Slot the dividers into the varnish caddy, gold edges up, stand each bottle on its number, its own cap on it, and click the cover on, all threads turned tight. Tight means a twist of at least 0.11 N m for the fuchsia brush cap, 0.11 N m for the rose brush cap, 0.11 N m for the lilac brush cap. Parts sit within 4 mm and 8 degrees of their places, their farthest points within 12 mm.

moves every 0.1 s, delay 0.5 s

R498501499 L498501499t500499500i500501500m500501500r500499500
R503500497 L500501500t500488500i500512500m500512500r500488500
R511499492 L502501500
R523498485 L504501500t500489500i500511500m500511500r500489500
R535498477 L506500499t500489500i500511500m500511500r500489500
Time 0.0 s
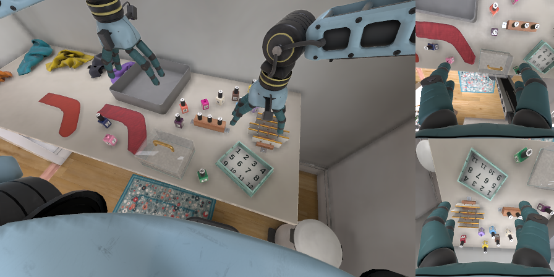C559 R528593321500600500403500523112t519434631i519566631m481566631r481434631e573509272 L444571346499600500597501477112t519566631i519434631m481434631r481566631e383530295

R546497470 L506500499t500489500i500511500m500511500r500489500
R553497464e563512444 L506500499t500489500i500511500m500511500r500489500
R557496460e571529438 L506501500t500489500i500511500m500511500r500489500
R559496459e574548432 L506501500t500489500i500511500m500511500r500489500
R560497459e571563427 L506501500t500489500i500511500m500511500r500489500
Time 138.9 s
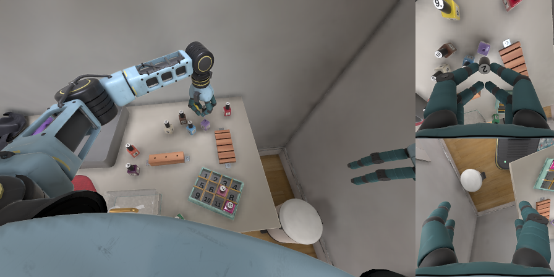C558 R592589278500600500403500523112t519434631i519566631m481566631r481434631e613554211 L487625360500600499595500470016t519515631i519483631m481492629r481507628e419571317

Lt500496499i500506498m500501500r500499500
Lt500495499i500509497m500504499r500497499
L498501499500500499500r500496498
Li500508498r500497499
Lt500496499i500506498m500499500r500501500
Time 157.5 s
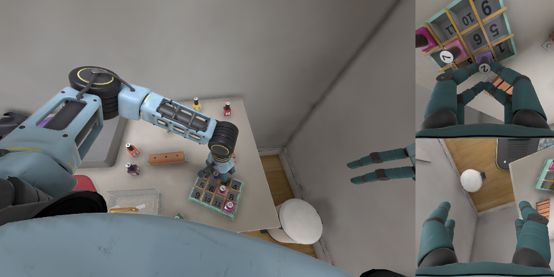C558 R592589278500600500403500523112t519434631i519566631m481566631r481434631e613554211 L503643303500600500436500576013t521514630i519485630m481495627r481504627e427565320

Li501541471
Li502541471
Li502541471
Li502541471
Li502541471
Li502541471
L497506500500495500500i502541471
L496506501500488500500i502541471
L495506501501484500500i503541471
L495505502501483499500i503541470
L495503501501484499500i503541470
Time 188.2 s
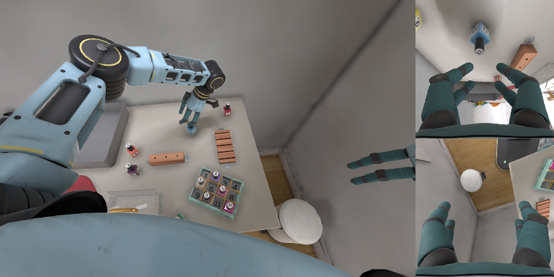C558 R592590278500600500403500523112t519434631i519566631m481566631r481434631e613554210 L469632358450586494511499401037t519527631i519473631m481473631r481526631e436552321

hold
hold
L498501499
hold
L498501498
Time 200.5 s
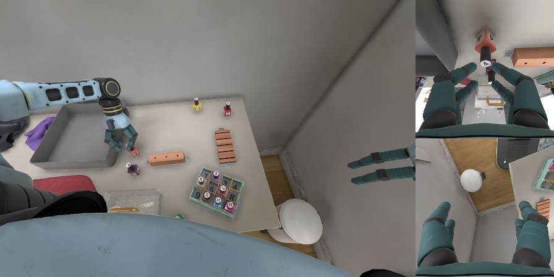C558 R592589278500600500403500523112t519434631i519566631m481566631r481434631e614554211 L410639327503586450600500505025t519521631i519480631m481480631r481520631e378554295

Lt500487495i500520492m500518492r500481492
Lt500486495i500521491m500518492r500482492
L499501501
L499498501t500486495i500521491
L499491501500501500500t500487495i500520491m500510496r500491496
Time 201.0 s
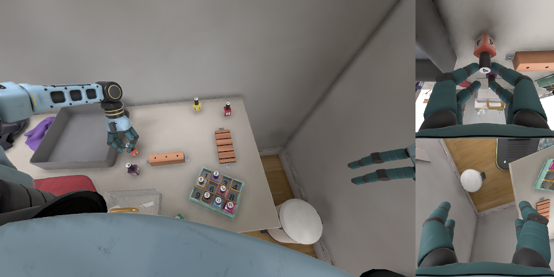C558 R592589278500600500403500523112t519434631i519566631m481566631r481434631e614554211 L410642327503587450600500505017t519517631i519483631m481486630r481515630e379555296

L502482499500503500500i500519491m500509496
L513474495500508500500t500489496i500518492m500508497r500492497
L527469491500512500500i500517493m500506497r500493497
L543470485500517500500t500490496i500516493r500494497
L555474481500520500500t500491497i500515494m500505498r500495498
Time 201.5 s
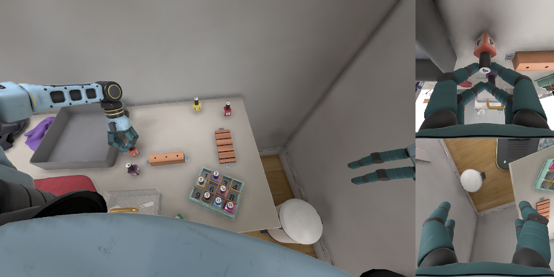C558 R592589278500600500403500523112t519434631i519566631m481566631r481434631e614554211 L410641327503587450600500505014t519515630i519485630m481495627r481506627e379555296

L563480477499521500500i500514494m500504498r500496498
L567484475499522500500t500492498i500514495e535490535
L568487474499522499500i500513495m500503498r500497498e546491541
L569488474499522499500i500512496m500502499r500497499e554491543
L569488474499522499500t500493497i500511496m500501499r500499499e563490543
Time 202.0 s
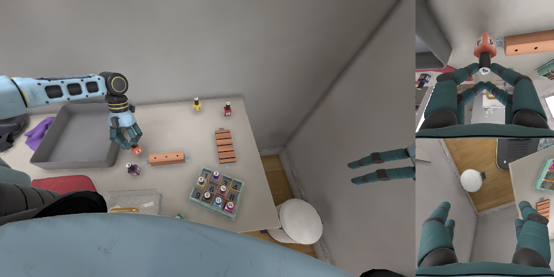C558 R593589278500600500403500523112t519434631i519566631m481566631r481434631e614554211 L420630324495587451600500491015t519515630i519485630m481495627r481507627e378552295

L570489473499522499500t500494498i500510496m500501500r500499500
L570489473500522499500t500495498i500509496m500499500r500501500
L570488473500522499500i500510496r500499500
L569488473500521499500t500494498m500501500r500499500
L569488472499521499500t500492498i500512496m500503499r500497499
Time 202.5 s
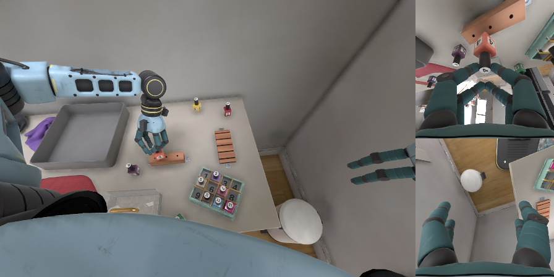C558 R592590278500600499403500523112t519434631i519566631m481566631r481434631e614554211 L446624315480587454592501461015t519516631i519484631m481494628r481507628e388550305

L570489472499522499500t500491497i500513495m500505498r500496498e599498510
L570489472499522499500t500492497m500504498
L570490472499522499500t500493498i500512496m500502499r500498499
L569493472500522499500t500494498i500510497m500501500r500499500
L563500474500520499500t500495498m500499500r500501500
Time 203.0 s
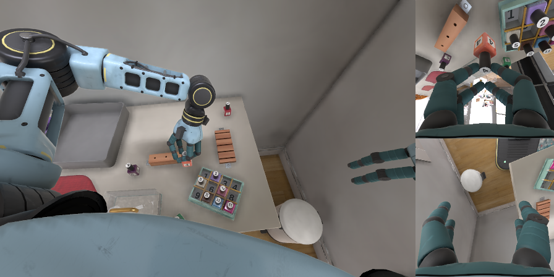C558 R592589278500600499403500523112t519434631i519566631m481566631r481434631e613554211 L474618306467587463576501435016t519516631i519484630m481493628r481508628e412547318

L554508477500518499500i500509497
L538514483499514499500t500496498m500499500r500501500
L522516489499510498500t500495499
L509513494t500493498i500513495m500503499r500497499
L502508497500503499500t500490497i500516494m500506498r500494498
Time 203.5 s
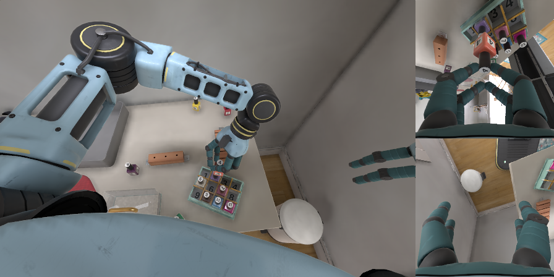C558 R592588278500600499403500523112t519434631i519566631m481566631r481434631e613553211 L501613296457586474553501415015t519516631i519484631m481493628r481507628e443546320

L499504499t500491497i500515494
Li500514495r500496499
Lt500493498i500512496m500502500r500498500
Lt500494498i500510497m500499500r500500501
Lt500495498i500508497r500501500
